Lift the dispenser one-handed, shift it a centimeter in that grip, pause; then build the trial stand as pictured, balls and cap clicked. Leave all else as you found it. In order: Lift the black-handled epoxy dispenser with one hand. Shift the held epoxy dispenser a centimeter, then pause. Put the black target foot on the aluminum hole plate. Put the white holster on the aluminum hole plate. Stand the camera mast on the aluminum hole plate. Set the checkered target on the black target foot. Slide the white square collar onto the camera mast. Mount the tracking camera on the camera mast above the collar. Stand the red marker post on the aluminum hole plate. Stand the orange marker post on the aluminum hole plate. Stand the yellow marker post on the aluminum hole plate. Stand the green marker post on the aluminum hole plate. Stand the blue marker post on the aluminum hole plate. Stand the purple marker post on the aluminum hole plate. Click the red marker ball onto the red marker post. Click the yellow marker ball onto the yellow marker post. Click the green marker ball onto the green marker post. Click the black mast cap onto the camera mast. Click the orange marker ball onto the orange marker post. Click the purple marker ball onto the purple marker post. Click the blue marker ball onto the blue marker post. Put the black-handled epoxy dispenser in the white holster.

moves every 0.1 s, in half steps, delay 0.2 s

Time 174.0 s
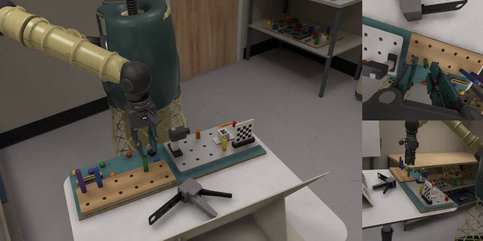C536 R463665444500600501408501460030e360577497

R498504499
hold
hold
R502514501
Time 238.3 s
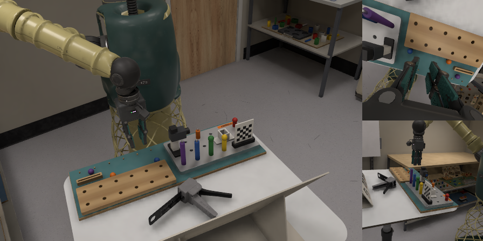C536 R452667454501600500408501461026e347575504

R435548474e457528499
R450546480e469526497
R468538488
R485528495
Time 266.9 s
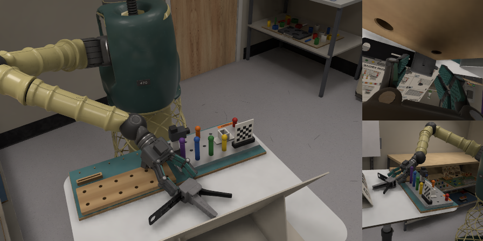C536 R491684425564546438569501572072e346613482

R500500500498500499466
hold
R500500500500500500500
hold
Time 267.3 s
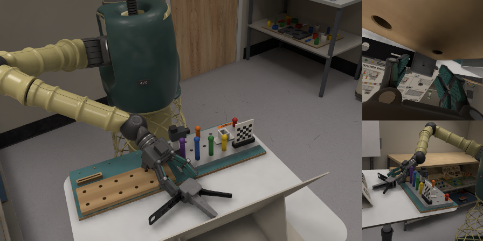C536 R491684424564545438570501572063e345614482

hold
hold
R505478493
R512456488504500502500e516458509
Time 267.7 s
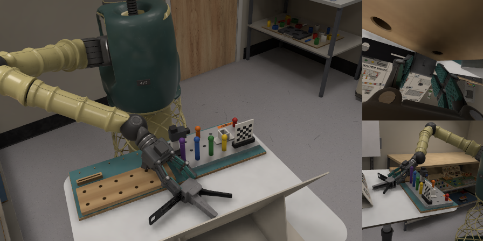C536 R491684424564546438569501572056e346614482

R519436491513500506500e525432518
R525424498519500511500e545396531
R524424504523502512500e563370545
R524434510523502512500e571370553
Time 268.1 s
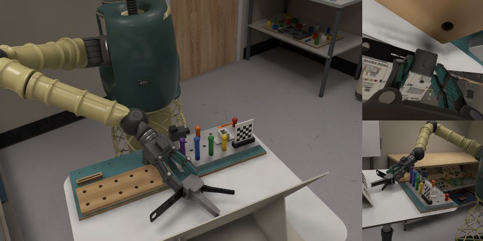C536 R494674422563551441569498572056e351600486

R522446514523502512500e556408542
R520450515524504510500e538446528
R521450518526504511500e527472512
R527446527530504515500e529492499
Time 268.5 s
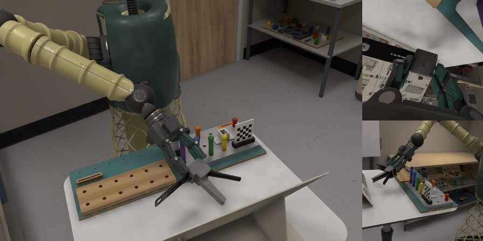C536 R499661425557565450571492570055e363580495

R535440539538504519500
R540438548542506523500
R541438555547506527500
R545438566550508531500
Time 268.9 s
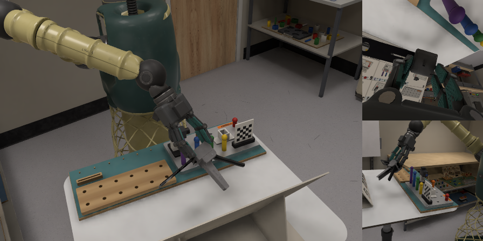C536 R505649431547582467574484565055e371578494

R548442571548510534500
R549446578548510536500e618494504
R550450585547510538500e624502506
R552464590543510536500
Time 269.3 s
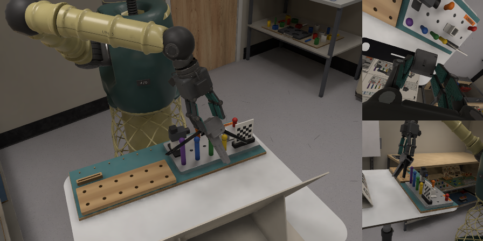C536 R515636446525597497582480554055e393576494

R555480598540510537500
R550506590534508532500
R540534572524506526500
R524548545514504517500
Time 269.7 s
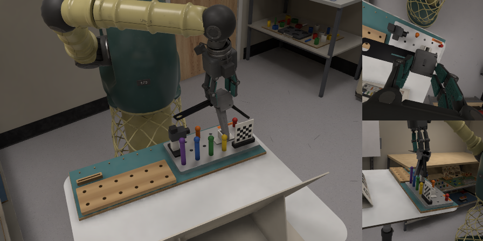C536 R526629466501596527589487543055e418577497

R509548524509504508500
R502538510
R501528503
R500516500
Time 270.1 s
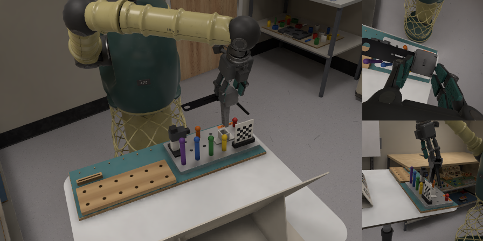C536 R531638474492593537592493539055e424581496

hold
hold
hold
R500504500501498503500
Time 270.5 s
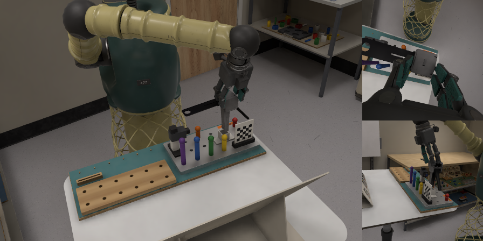C536 R531641474492593537592493539055e424582496

R500508500505498504500
R500510500505498502500
R498510499505498502500
R497510501
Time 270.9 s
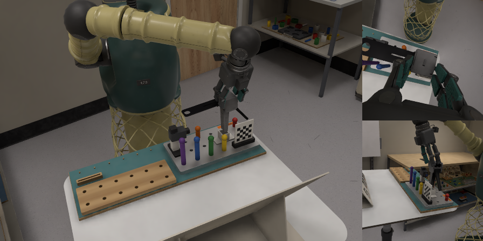C536 R531642474490592538591493540055e425584495

R499512502
R502516501
R500520500502500501500
R500526500
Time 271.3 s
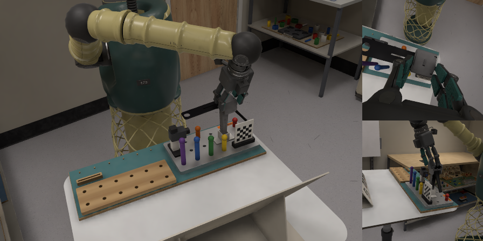C536 R530645474489591540591493540055e425585494

R500528500
R499524502
R499518502
R500510500
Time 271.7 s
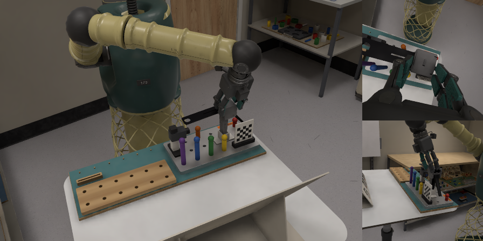C536 R531651474489591541591493540055e425587493

R500506500
hold
hold
R500504500499500502528
R500502500
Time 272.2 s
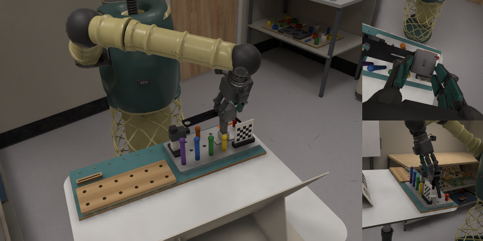C536 R530652474489591541591493540055e425588492

R502486495
R503464488
R505444485
R505434483e511492509
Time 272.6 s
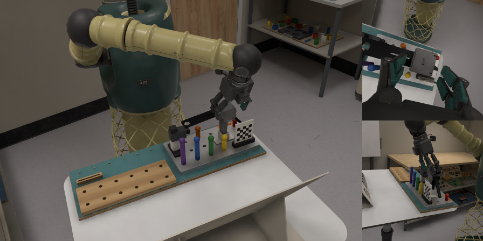C536 R531650473488591541591494540083e427587493

R505432483
R504442486
R503456493
R503470497
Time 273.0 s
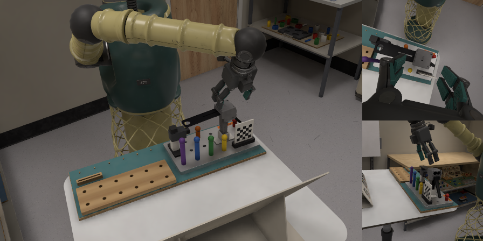C536 R532636469488591541591494540083e429585496

R501486498
hold
hold
hold
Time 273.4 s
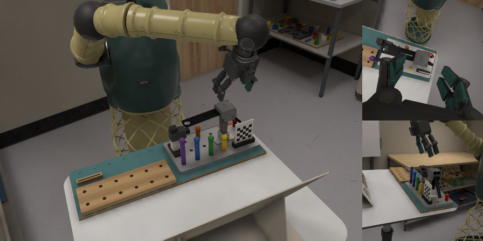C536 R532631469488591541591494540083e431584497

hold
hold
hold
hold
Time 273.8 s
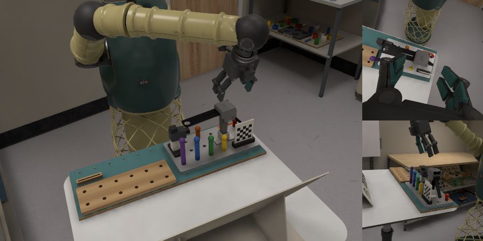C536 R532631469488591541591494540083e431584497

hold
hold
hold
hold
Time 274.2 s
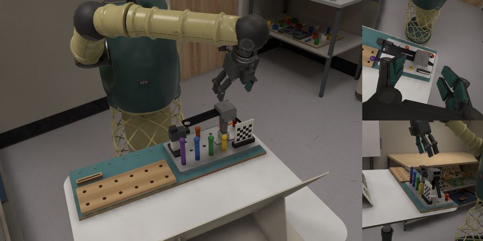C536 R532631469488591541591494540083e431584497

done
